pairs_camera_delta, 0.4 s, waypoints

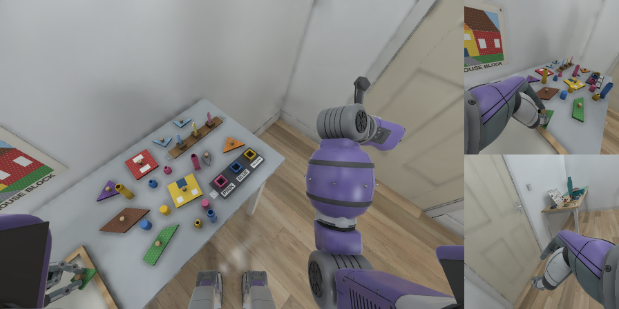R 382 -75 512, 38 -24 89, 87 43 -26, 26, tips 15 18 124, 15 75 126, 6 44 75, -10 40 66. L -350 276 428, 62 26 74, 25 83 -50, 2, tips 15 -35 124, 16 -59 125, 7 -44 69, -10 -41 61. Base. Head 0 59. Camera 591, 0 -52 -86

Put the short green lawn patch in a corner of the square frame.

R: position x=+0 y=+0 z=+0 rotation rx=+0.0 ry=+0.0 rz=+0.0 grip=-1 thumb thumb_x=+0 thumb_y=+0 thumb_z=+0 index index_x=+0 index_y=+0 index_z=+0 middle middle_x=-1 middle_y=+0 middle_z=+0 ring ring_x=+0 ring_y=+0 ring_z=+0 | L: position x=-33 y=+91 z=-31 rotation rx=-0.2 ry=+4.6 rz=+7.5 grip=-2 thumb thumb_x=+1 thumb_y=-4 thumb_z=-1 index index_x=+1 index_y=+4 index_z=-1 middle middle_x=+0 middle_y=+0 middle_z=-1 ring ring_x=+0 ring_y=+0 ring_z=+1 | base forward=+0 left=+0 turn_left=+0.0
